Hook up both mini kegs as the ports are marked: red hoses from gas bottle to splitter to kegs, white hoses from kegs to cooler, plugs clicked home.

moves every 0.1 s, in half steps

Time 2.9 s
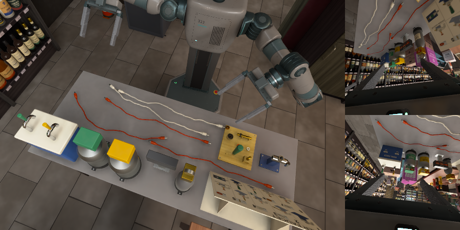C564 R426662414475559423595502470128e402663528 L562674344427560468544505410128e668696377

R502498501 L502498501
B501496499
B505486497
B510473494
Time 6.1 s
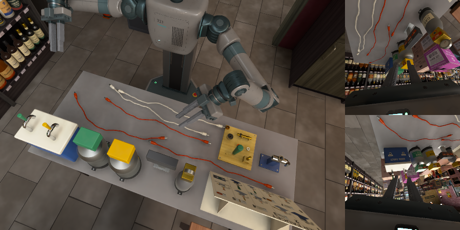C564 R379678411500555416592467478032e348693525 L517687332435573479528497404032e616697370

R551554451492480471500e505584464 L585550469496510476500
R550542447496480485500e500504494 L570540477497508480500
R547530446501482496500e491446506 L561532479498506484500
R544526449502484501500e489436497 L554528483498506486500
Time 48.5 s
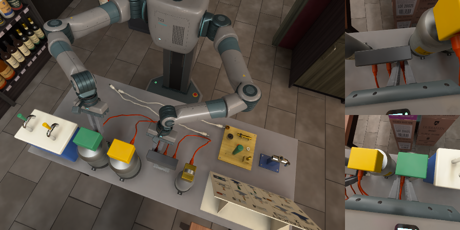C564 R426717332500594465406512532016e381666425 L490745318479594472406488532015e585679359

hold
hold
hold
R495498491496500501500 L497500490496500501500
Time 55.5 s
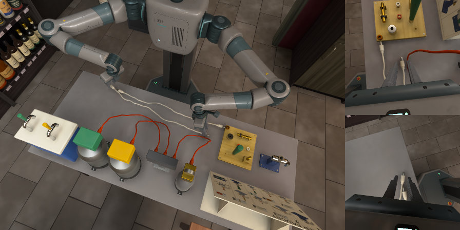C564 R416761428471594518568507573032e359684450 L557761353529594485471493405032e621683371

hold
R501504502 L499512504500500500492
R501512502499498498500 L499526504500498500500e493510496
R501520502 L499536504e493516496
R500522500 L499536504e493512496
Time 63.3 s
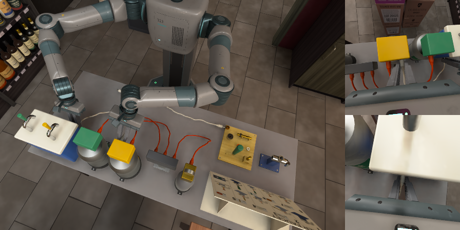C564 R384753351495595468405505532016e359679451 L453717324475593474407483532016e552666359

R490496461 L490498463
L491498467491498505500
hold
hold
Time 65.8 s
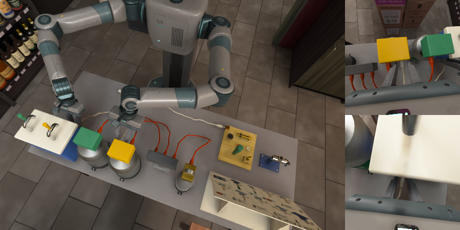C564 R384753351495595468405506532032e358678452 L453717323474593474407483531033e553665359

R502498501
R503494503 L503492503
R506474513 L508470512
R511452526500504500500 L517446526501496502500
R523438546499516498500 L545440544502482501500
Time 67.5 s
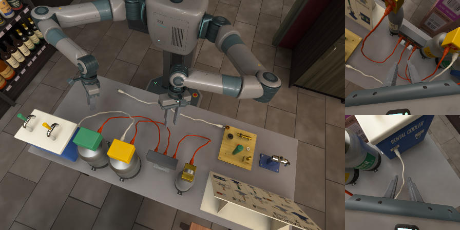C564 R402740376481594473446513583032e357671455 L507717343492594467408480466033e600662364

R544502534498546492500 L642546511503462497500
R544504532498546492500 L642546511503462497500
R544506532498546494500 L642548511503462497500
R544508534500546494500e521496463 L642548513503462497500
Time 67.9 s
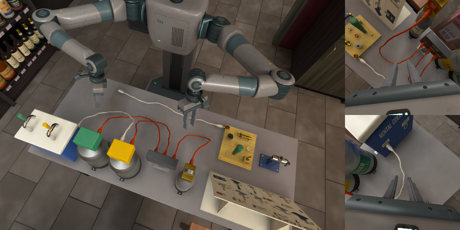C564 R410741382478595479473515595032e359671450 L533725345501595467419481444033e617667370

R545510537500546494500 L640548514501462498500
R546514541501546496500 L640546514501462498500
R547518550501548496500 L640546514501462498500e597532569
R547526560501548498500 L639550516503460497500e590530571
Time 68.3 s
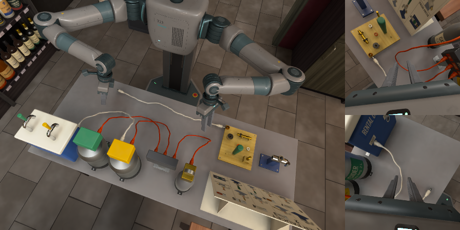C564 R417743388476596485499515599032e363671445 L555733347508595469432483428033e634673381

R546534572504546499500 L634554522503458497500e581530571
R546544587507544502500 L620566536503456495500e569532562
R546550600509542504500 L603576551504454493500
R542558611512538507500 L577590568505454488500
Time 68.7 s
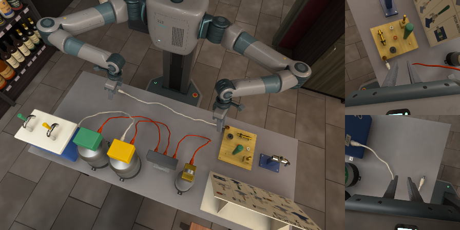C564 R425750401472596494524513596032e366674439 L575743351517595474451485414033e646678392

R535560613513532509500 L550594578507456488500
R527554598512526507500 L524584574507462488500
R519542578510518506500 L507566564506470490500
R512526551507512502500 L499542544504482493500
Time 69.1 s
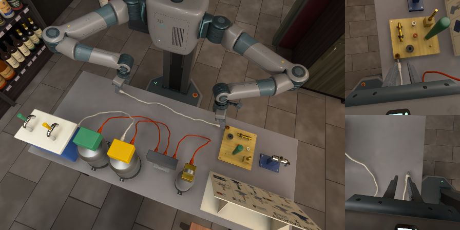C564 R430759417468595505538508592032e370681434 L582758362527595483471491405033e646683391

R508514529
L499506511
L499500504500498500500
hold
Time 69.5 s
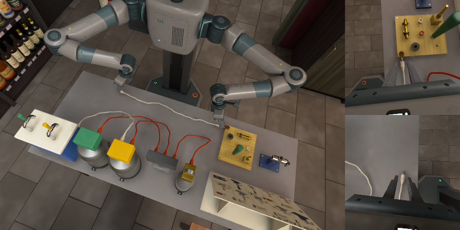C564 R431761420468594507540507591032e371683433 L582761365530594485474493404033e644685390

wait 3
R499498502 L499498502
R496498501 L497498503
L494498502
R496500501
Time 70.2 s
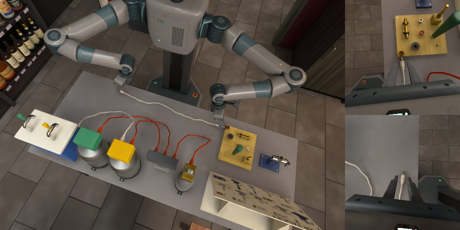C564 R431761420468594507541507591032e371683433 L581761365530594485475492404033e644685390

hold
hold
hold
R499514504 L499512502500502500500
R499528504 L497526503
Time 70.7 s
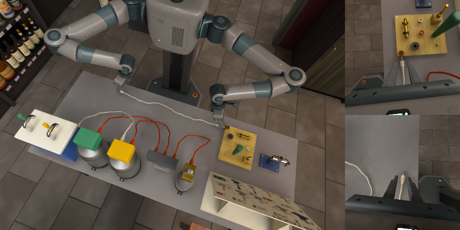C564 R430761420468594507540507591032e371683433 L581761365530594485475492404033e644685389

R499538504e505522497 L497536503502502499500
R501538502 L497536503e494508491
R501532502 L499532502e494508493
R501524502 L499526502
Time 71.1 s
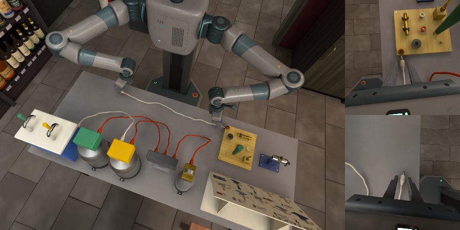C564 R430767420468594507541507591032e371687433 L581766365530594486474493404033e643687388

R499516502 L499516502
hold
hold
hold
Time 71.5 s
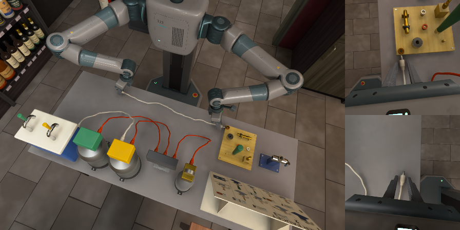C564 R430769420468594507540507591032e371688433 L580769365530594485474493404033e642688388

R501500502500502500468 L501498502500500500468
hold
L501500502
hold
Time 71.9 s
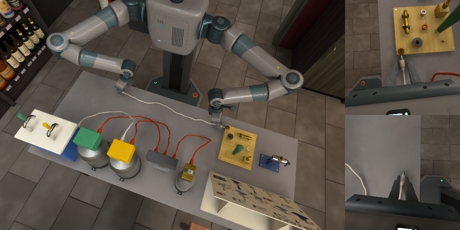C564 R431769420468594508541507591015e371688433 L581769365530594486474494404033e642688388

hold
L499498502
hold
hold
L499468502498502501500
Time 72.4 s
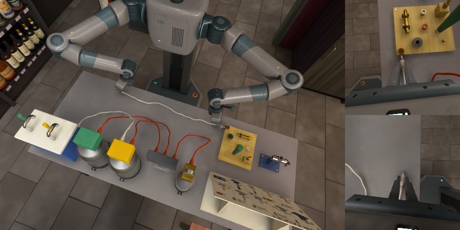C564 R431769420468594508541507591015e371688433 L581770365530594486474494404016e642688388

R499496502 L499436502498506501500
R499480502500496500500 L499398502498508501500
R496458501500492500500 L499374502500510500500
R490432494498484501500 L490362501500512500500e503442503
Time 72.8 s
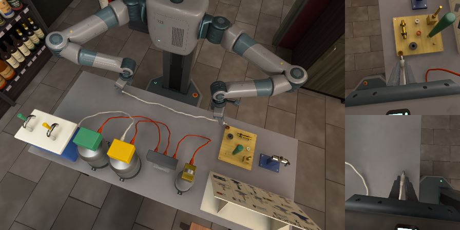C564 R430766420468594507539507592015e371687433 L580754365528594483469492405016e644683390

R482416488498476501500 L477360500501518502500
R471422477498468501500 L447374496499526504500
R460438467498464499500 L415392494498536507500
R450458462498462499500 L390412490498542507500
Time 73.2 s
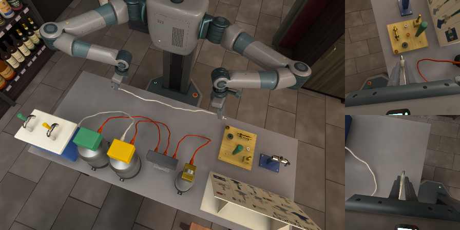C564 R426754416468595500523508597015e368678437 L572735364523595479456491411016e642674388

R445472457498460499500 L373428489496546509500
R442480455498460499500e460482560 L364438487496548509500
R442484455496460499500e463486562 L360444488497548511500
R440484456496460499500 L357448491496548509500
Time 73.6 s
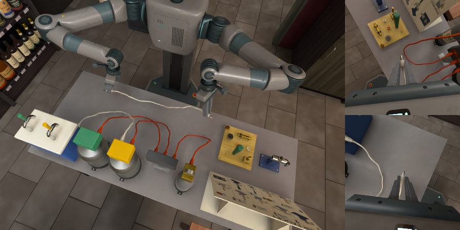C564 R417751408469595492501509600015e361674446 L550725362512595473434487426016e628667378

R441484458498460499500 L355454492496546509500e400462446
R439484458498460499500 L353460494496544509500
R439486458498460501500 L351464495498542507500
R437486459498460501500 L352468497498542507500
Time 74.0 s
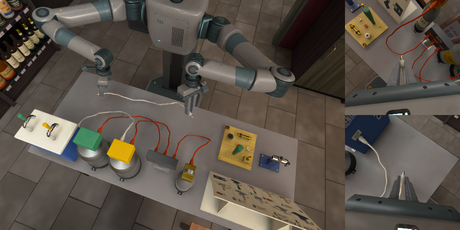C564 R407749401473595485479510597015e356674457 L526718360501595470419483444016e612661369

R436486461501460502500 L350474497497540505500
R436488461501460502500 L350480497497536505500
R434488464501460504500 L351484499495534503500e376486469
R434488464501460504500 L352488498495532503500
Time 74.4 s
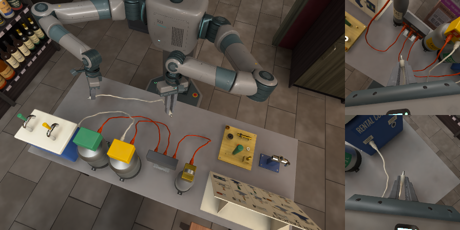C564 R397747395476595480458509590015e352674466 L502715359493595469410481462016e592659362

R432488464501460504500 L353490500494532502500
R433488466501460504500 L353492500496532501500
R433490466502460506500e490496534 L353494500496532501500
R431490467502460506500 L353494500497532503500
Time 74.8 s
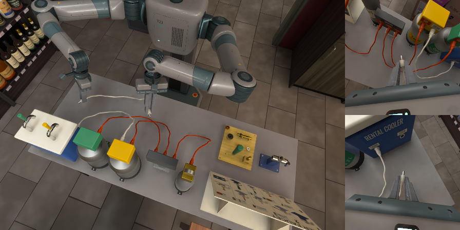C564 R386746389479595476439507579015e350674473 L478714358488594469404481479016e571658360

R431490467502462508500 L353494500497530503500
R430490469504462507500 L353492500497530503500
R430492469504462507500 L353492500496530501500
R431494469504460507500 L353492500494532502500
